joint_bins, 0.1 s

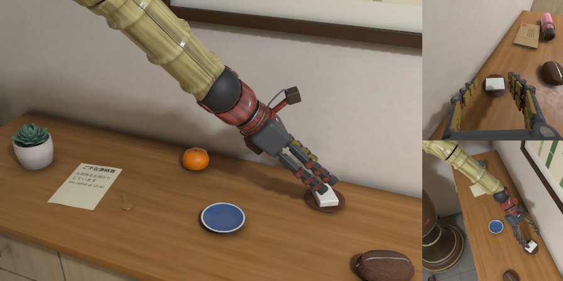R joints -16 42 12 83 -90 23 -67, 874 127 75, 71 -21 -68, -28 -96 1, 78. Torso joints 321. Camera 395 -446 583, 34 78 -52, 92 -39 0

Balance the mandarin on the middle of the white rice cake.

123 119 132 135 122 130 136 184 128
